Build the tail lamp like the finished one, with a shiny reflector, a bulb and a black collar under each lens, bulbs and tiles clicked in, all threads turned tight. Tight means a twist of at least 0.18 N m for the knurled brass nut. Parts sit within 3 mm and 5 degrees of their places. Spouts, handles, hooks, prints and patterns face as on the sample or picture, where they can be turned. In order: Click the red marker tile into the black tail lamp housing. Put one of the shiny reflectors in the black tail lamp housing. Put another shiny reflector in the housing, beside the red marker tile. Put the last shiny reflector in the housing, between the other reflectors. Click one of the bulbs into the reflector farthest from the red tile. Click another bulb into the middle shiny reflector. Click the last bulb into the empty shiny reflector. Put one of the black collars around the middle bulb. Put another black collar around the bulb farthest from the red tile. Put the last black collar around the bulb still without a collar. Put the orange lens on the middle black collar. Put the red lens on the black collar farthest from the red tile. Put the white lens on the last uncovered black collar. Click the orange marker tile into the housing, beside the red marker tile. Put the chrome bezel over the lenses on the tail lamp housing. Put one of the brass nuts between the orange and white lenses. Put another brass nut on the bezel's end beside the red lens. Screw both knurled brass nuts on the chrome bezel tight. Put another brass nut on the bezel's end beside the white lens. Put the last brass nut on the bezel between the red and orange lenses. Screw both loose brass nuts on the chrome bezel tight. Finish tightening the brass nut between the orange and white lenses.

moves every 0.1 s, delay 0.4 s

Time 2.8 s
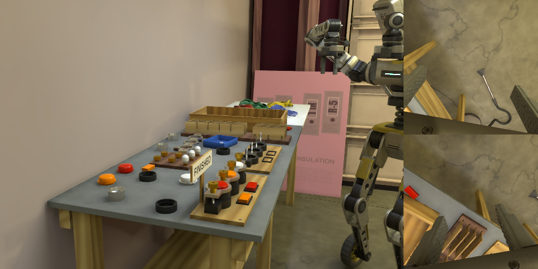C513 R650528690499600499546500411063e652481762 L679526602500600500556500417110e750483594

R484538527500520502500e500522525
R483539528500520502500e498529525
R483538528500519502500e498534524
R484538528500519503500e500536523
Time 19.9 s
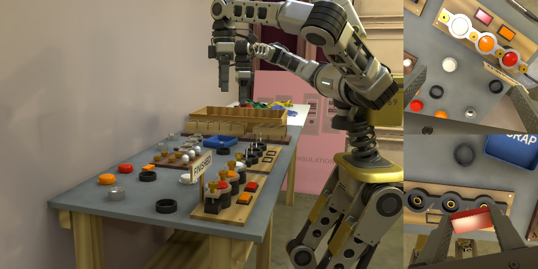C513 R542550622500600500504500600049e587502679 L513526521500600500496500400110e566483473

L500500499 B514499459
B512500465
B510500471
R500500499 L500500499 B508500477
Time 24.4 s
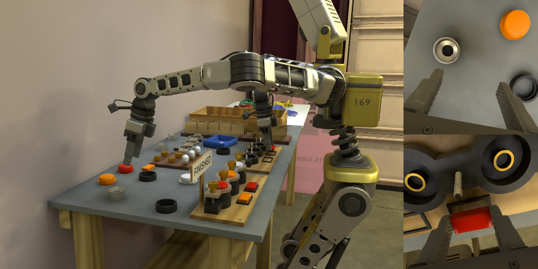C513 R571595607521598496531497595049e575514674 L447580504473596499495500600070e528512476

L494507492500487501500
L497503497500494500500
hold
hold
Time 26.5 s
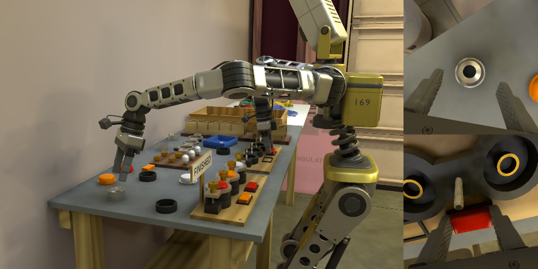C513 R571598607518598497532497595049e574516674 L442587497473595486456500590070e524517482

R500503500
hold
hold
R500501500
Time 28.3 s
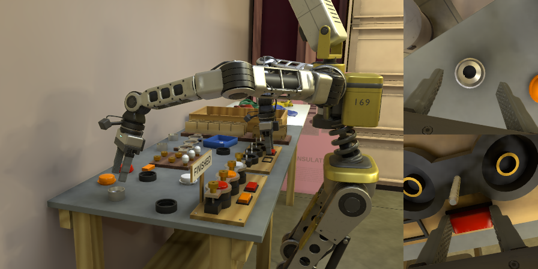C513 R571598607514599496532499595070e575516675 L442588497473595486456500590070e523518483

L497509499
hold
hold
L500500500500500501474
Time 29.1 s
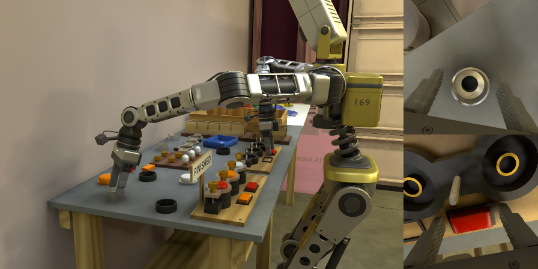C513 R571599607514599496532499595070e575516675 L440597496472595486456500590068e522523486

hold
R500492500500500501500 L501494500
R499483501 L504488503
R495471504500501501500 L515484511500500499500
R488464508500500501500 L527483521
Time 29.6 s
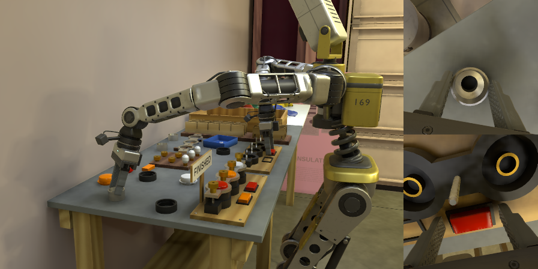C513 R571598607514599496532499595070e575516675 L440597496472595486456500590047e522523486

R474467518502498505500 L536484527500500498500e512486479
R461477527503497509500 L540485531501500498500
R454489532504496511500e516493509 L541487532501499498500
R451498534504496512500e512498508 L542488533501499498500
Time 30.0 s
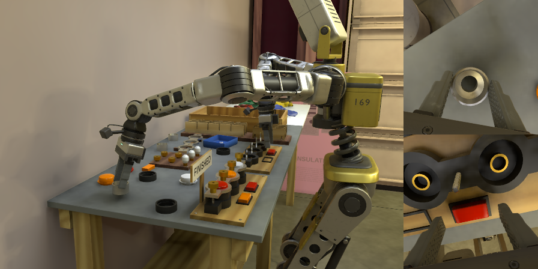C513 R569587609512599496532500595070e579510677 L446591500472595486456500590047e524517481

R450504534503496512500e509502506 L543489533501500498500
R450505534503496511500e506505505 L543489533501500498500
R450505534503496511500 L543489533501500497500
R450505533503496512500 L543489533
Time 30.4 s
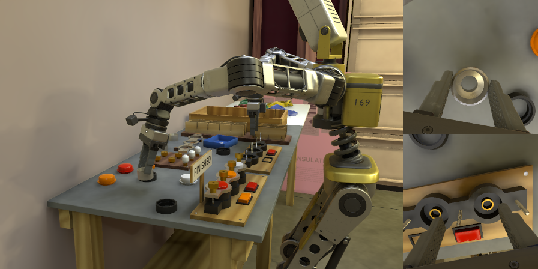C513 R550581621497600501527500596070e586506681 L463585514474596487455500589047e529512475

R450505533503496512500 L543489534501500498500
R451505533502496512500 L542489534501500498500
R450505533502497512500e496507499 L542489533501500497500e495488515
R450505533502497512500 L542488533
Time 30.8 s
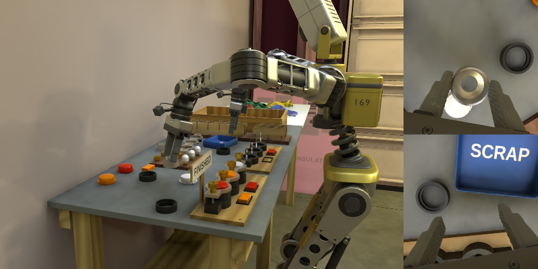C513 R529583636481598504521500598070e588509683 L481581527476596488456500590047e530509474

R450504532502496512500 L543489533501500498500
R450504532502496512500 L542489533501500498500
R450504532501496512500 L542489533501500498500
R450504531501496512500 L542488533501500498500e493485532
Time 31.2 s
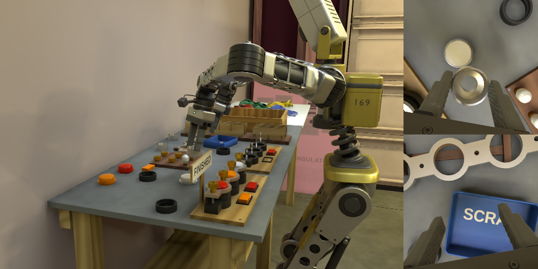C513 R508585650465593506516500599070e586513683 L499576542479597489456500590047e528504480

R453504530501496511500 L543488533501500498500e495483535
R458503526501497510500 L542489533501500498500
R470503519501498508500 L542494533501500498500
R480501511500499505500 L542500532501500498500
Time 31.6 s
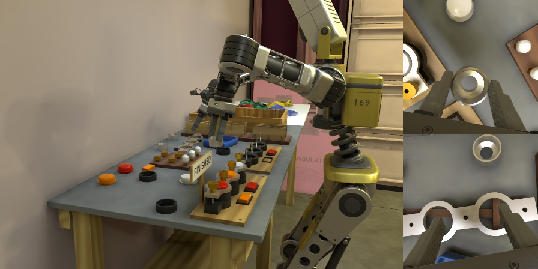C513 R485587666448585505510500600070e581519680 L520570557481598491455500589047e525499491

R490501504500499503500 L538514529501500498500
L532528524
L520535516
R500500500 L509534508
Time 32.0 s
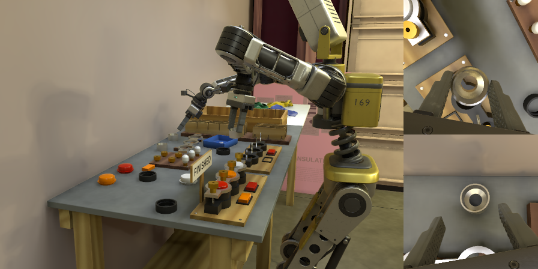C513 R473588674441580504507500600070e576525676 L538569571483598492455500589047e523494508

L503527502
L501517500
L500508500
hold
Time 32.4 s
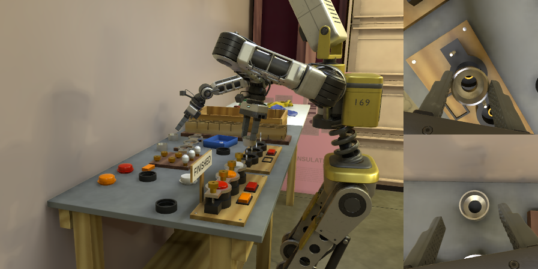C513 R473588673440580504506500600070e576525676 L545583577484598492455500589047e521499523

hold
hold
hold
hold
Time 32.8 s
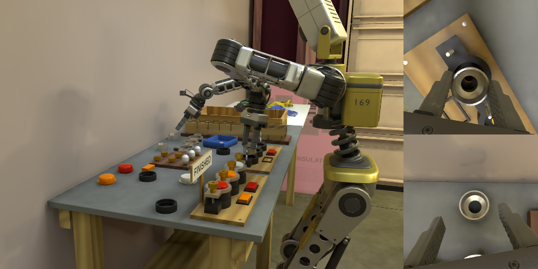C513 R473588673440580504507500600070e576525676 L545586577484598492455500589047e521502524

L499499500
Le501497500
hold
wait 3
L501500499
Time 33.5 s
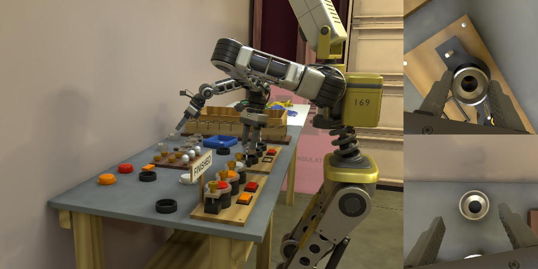C513 R473588673440580504506500600070e576525676 L545586577484598492455500589047e521501524

L501502499
L501504500
L500506500
L500505500
L500504500
L500504500
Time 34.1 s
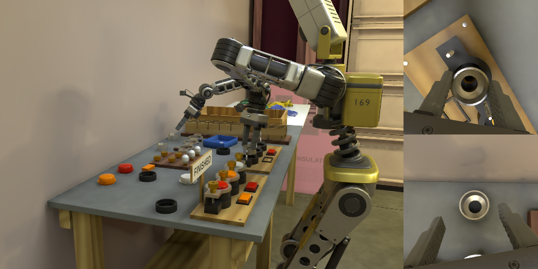C513 R473588673440580504506500600070e576525676 L545586577484598492455500589047e521502525

L499503500
L498502499
L498502499
L498503499
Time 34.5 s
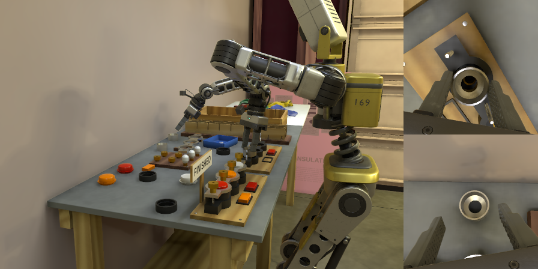C513 R473588673440580504506500600070e576525676 L545589577484598492455500589047e520503525

L499503500499501502500
L500504500498501504500
L500505500497500506500
L501505500497499506500
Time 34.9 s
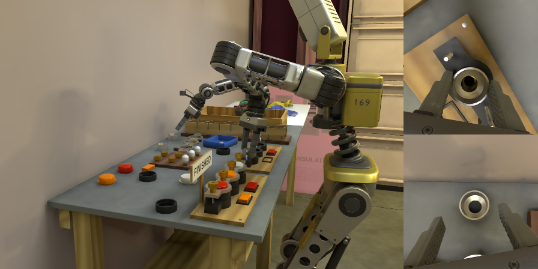C513 R473588673440580504506500600070e576525676 L544589576484598492455500589047e520504525

L501504500497500505500
L501505500498500504500
L501505500498500504500
L501504500
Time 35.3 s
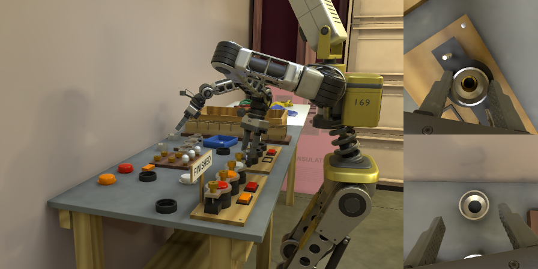C513 R473588673440580504507500600070e576525676 L545591577477597489456500590047e521503531

L500503500
L500502500
hold
hold
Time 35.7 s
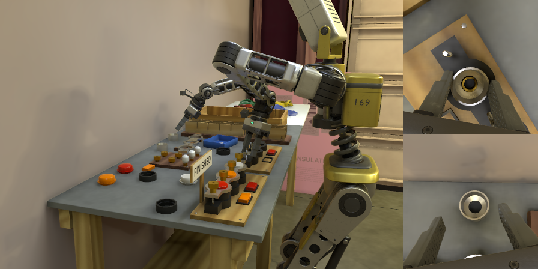C513 R473588673440580504507500600070e576525676 L545593577472595486456500590047e522504535

L500500500
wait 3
R497504502 L500500500500500500521
R493509503
R489514503
R487515503
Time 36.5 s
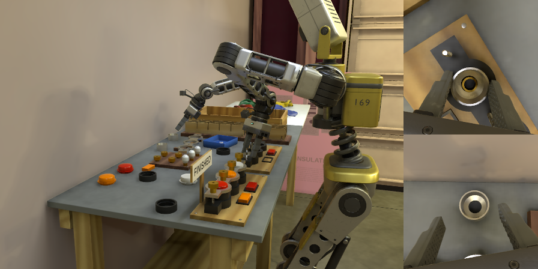C513 R473588673440580504507500600070e576525676 L545593577472595486456500590047e522504535

R488515503
R490513501
R494508500
hold
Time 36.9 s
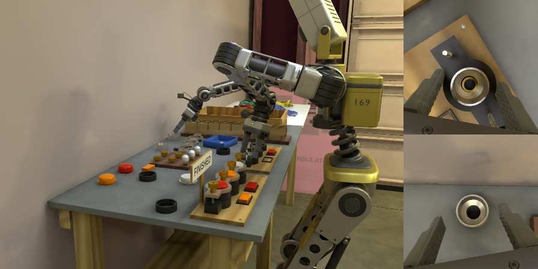C513 R469593675440580504506500600070e572530672 L545593577472595486456500590068e522504535

R499500501
R499500500500500500474
hold
hold
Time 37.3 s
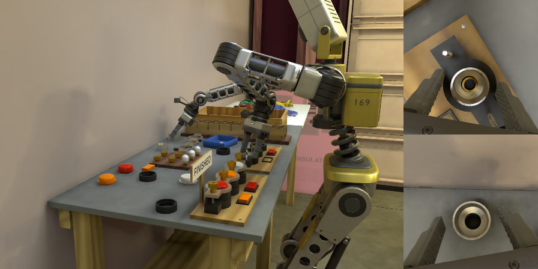C513 R466597675440580504506500600070e569533669 L545593577472595486456500590068e522504535

hold
hold
hold
hold
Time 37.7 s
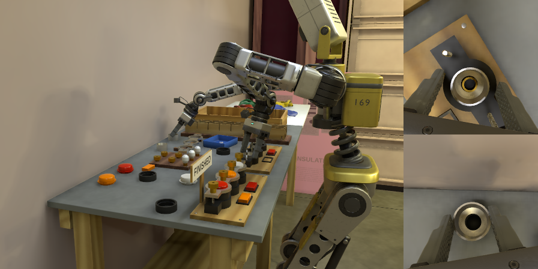C513 R466597675440580504506500600046e568533668 L545593577472595486456500590068e522504535

hold
hold
L501501500
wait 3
R501494500 L500494500
R503487498 L499486500
R512480493500499500500 L495474499
R522479488500496499500 L488466497500500499479
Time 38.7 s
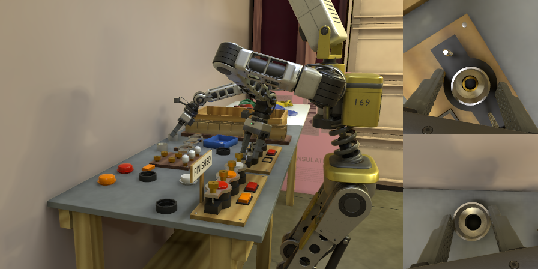C513 R466597675440580504506500600046e568533668 L545594577472595486456500590068e522504535

R528483484500490499500 L473468495501503497500
R531489481500484498500 L459478493503506494500
R536493478500481498500 L451490491503507492500
R541494475500481498500 L449499490503507492500
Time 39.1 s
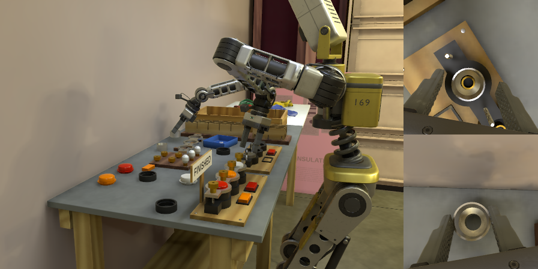C513 R471589672440580503504500600046e574527674 L543584576472595486456500590050e523499530

R545495473500481498500 L448505490503507492500
R546496472500480498500e531494515 L448507490503507492500
R547496472500480497500 L448507490502507493500
R547495472500480498500 L449507490502507493500
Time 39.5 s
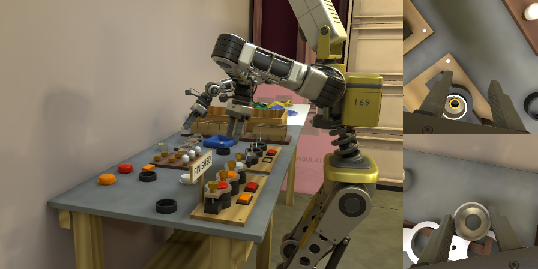C513 R486586663443581489480499598046e586524684 L524578573482598493464500593047e521500510

R548496472501481498500 L452506491502507493500
R548496473501481498500 L457505491502506494500
R548496473501480498500 L470504494501504496500
R548496473501480498500 L481503497501503498500
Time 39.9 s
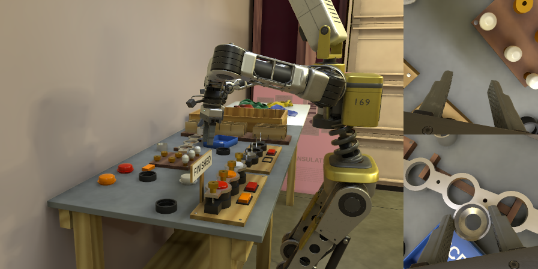C513 R506584652451583474453500588046e599522690 L501581568493600497473501596047e519508501

R548496473501480498500 L491501499
R548495473501480498500e519496502
R547496474502481498500
R544497476502481499500
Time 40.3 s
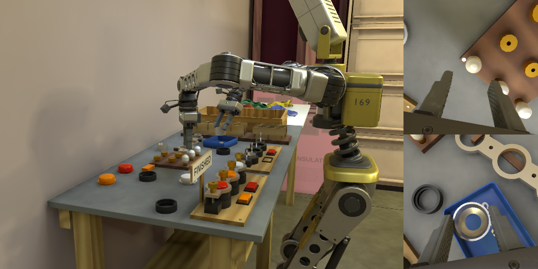C513 R526582640462585464431499572046e611523693 L488583566500600500480500598047e518513502

R539499479501480499500
R535500482501482498500
R530504483501487499500
R526508485
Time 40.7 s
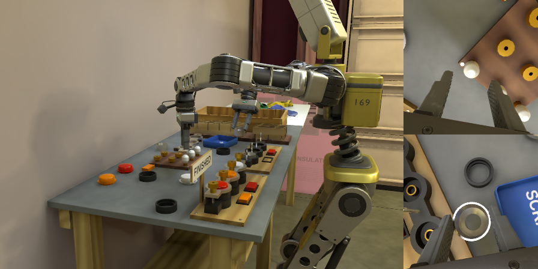C513 R546580629474587457413499550046e619522694 L487583565500600500480500598047e518513502

R516511491500498499500
R506511497
R501508500
hold
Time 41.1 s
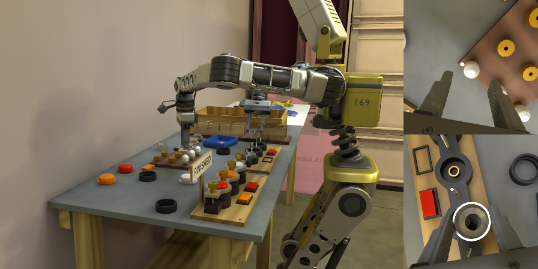C513 R559582622484587454406499533046e622523694 L487583565500600500480500598047e518513502

hold
hold
R499501501
R499503501
